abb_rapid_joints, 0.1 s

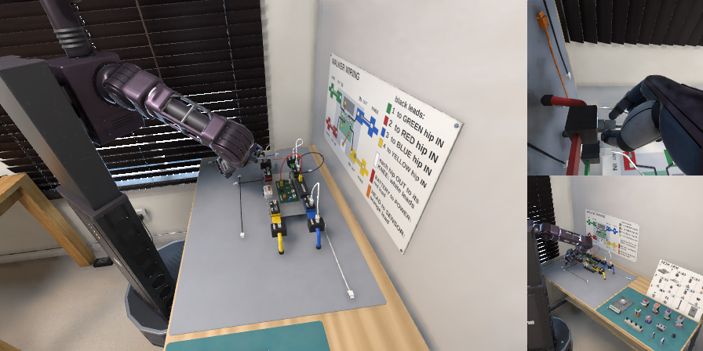R joints 24 69 -85 112 -57 -66 79, 420 -318 106, 65 -53 -54, 76 52 40, 7, tips 11 26 104, 13 53 105, 6 38 53, -8 36 47, -18 35 42. Torso joints 714. Base. Camera -259 -829 646, 64 49 -60, 56 -82 -8
MoveAbsJ [23.9,68.8,-85.0,111.8,-57.0,-65.7,79.1], vmax, fine, tool0;
g_MoveTo 7.3;
Set_thumb [10.7,25.5,104.3];
Set_index [13.2,53.2,105.1];
Set_middle [5.8,37.7,52.5];
Set_ring [-8.3,35.8,46.8];
Set_little [-18.3,35.0,42.5];
Set_torso [714.2];
Set_base [0.0,0.0,0.0];

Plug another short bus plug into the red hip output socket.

MoveAbsJ [23.8,69.2,-85.0,112.8,-56.8,-66.1,78.5], vmax, fine, tool0;
g_MoveTo 7.6;
Set_thumb [10.9,25.6,104.3];
Set_index [13.2,52.7,105.1];
Set_middle [5.8,37.8,52.5];
Set_ring [-8.4,35.8,46.8];
Set_little [-17.7,34.2,43.3];
Set_base [-0.1,0.0,0.0];
